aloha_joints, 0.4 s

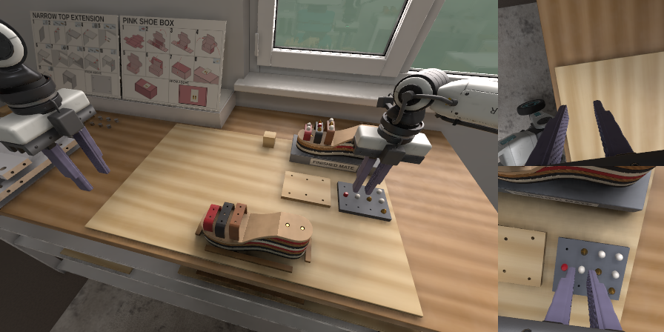R joints 99 34 -106 79 -81 81 47, 545 -208 64, 0 0 -100, -6 -100 0, 19. L joints 121 78 -110 111 99 -97 -61, 387 399 151, 0 0 -100, 100 -6 0, 40. Torso joints 268. Base. Camera 150 15 481, 70 13 -70, 19 -98 0
[2.110, 1.361, -1.925, 1.930, 1.733, -1.696, -1.067, 0.31, 1.719, 0.591, -1.842, 1.376, -1.408, 1.413, 0.814, 0.15, 0.268, 0.000, 0.000, 0.000]

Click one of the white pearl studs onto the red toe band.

[2.109, 1.361, -1.925, 1.931, 1.733, -1.696, -1.067, 0.31, 1.670, 0.585, -1.856, 1.366, -1.437, 1.365, 0.813, 0.15, 0.268, 0.000, 0.000, 0.000]
